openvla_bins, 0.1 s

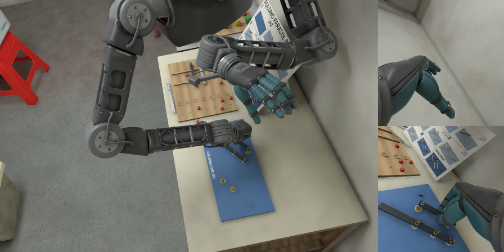R 190 52 1158, 15 54 83, 72 -63 29, 2, tips 15 33 124, 16 57 126, 7 44 71, -10 40 63. L 172 -22 656, 53 85 2, -22 12 97, 96, tips 15 12 123, 21 -106 124, 4 -106 125, -13 -107 122. Base. Camera 1048, -11 -56 -82

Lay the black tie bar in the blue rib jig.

128 128 129 128 128 128 0 128 128 128 128 128 128 128 128 128 128 128 128 128 128 128 128 128 128 255 128 128 128 128 128 128 128 128 128 128 128 128 128 128 128
